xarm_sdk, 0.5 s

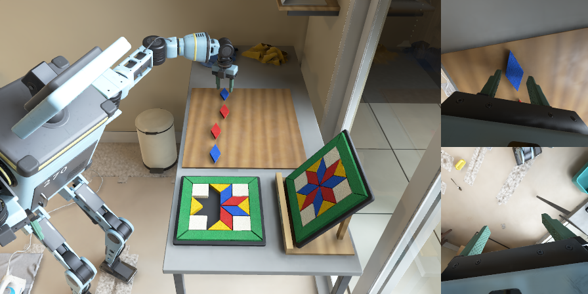R 332 -317 251, 0 0 -100, 20 98 0, 110. L 253 805 51, 0 1 -100, 99 12 0, 54. Base. Camera 977 -474 988, -38 64 -67, 86 51 0
right.set_servo_cartesian([332.1, -317.2, 251.0, 179.8, -0.1, 168.5])
right.set_gripper_position(850)
left.set_servo_cartesian([252.9, 804.6, 51.3, 179.9, -0.3, 97.1])
left.set_gripper_position(416)
base.move(0.0, 0.0, 0.0)

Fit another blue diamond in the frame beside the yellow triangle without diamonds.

right.set_servo_cartesian([332.0, -317.2, 251.0, 179.8, -0.1, 168.5])
left.set_servo_cartesian([253.3, 802.4, 31.9, 180.1, 0.1, 97.1])
base.move(0.1, 0.2, 0.0)
